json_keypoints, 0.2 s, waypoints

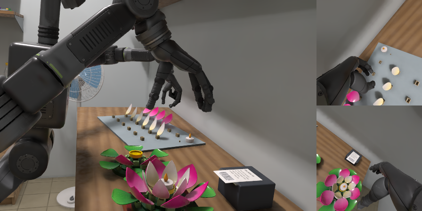R 329 -462 302, 0 0 -100, 100 0 0, 96, tips 15 -12 123, 21 106 124, 4 106 125, -13 107 122, -28 104 102. L 523 238 159, -33 7 -94, -91 23 34, 22, tips 15 -28 125, 24 -65 126, 6 -65 126, -10 -40 66, -21 -39 60. Base. Camera 129 -1041 425, 26 94 -21, 97 -25 6
{"right": {"points": [329.4, -462.2, 422.3, 271.1, -462.2, 302.4, 387.1, -462.2, 302.2], "thumb": [15.0, -12.1, 123.1], "index": [21.1, 105.7, 124.2], "middle": [4.0, 106.3, 125.3], "ring": [-12.5, 106.7, 121.6], "little": [-28.1, 104.4, 102.2]}, "left": {"points": [562.3, 230.3, 271.5, 503.2, 243.3, 165.7, 541.8, 233.4, 151.4], "thumb": [14.7, -27.8, 124.6], "index": [23.8, -65.0, 125.6], "middle": [5.9, -65.0, 125.5], "ring": [-10.0, -40.2, 66.1], "little": [-21.5, -38.8, 59.7]}, "base": [0.0, 0.0, 0.000]}

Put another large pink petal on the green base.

{"right": {"points": [329.6, -462.0, 422.2, 271.2, -462.1, 302.4, 387.2, -462.1, 302.0], "thumb": [14.9, -12.0, 123.1]}, "left": {"points": [598.5, 297.0, 266.9, 538.2, 297.6, 161.0, 577.7, 296.7, 146.9], "thumb": [14.7, -28.4, 124.6], "middle": [5.8, -64.9, 125.6], "ring": [-10.0, -39.8, 65.9], "little": [-21.4, -39.3, 59.5]}}
